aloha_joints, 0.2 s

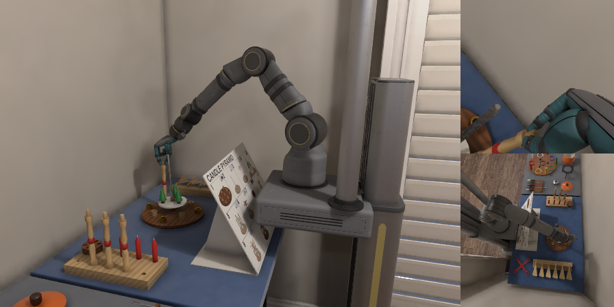R joints 18 33 6 99 35 13 -51, 584 -80 186, 4 -2 -100, 100 8 4, 0, tips 12 31 104, 14 48 105, 5 38 53. Torso joints 588. Base. Camera -5 1032 537, 27 -93 -25, -96 -28 0
[0.323, 0.574, 0.112, 1.727, 0.611, 0.221, -0.891, 0.00, 0.012, 0.031, 0.104, 0.014, 0.048, 0.105, 0.005, 0.038, 0.053, 0.588, 0.000, 0.000, 0.000]

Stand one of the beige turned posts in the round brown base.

[0.330, 0.565, 0.121, 1.740, 0.614, 0.214, -0.896, 0.00, 0.012, 0.030, 0.104, 0.014, 0.049, 0.105, 0.005, 0.038, 0.053, 0.587, 0.000, 0.000, 0.000]
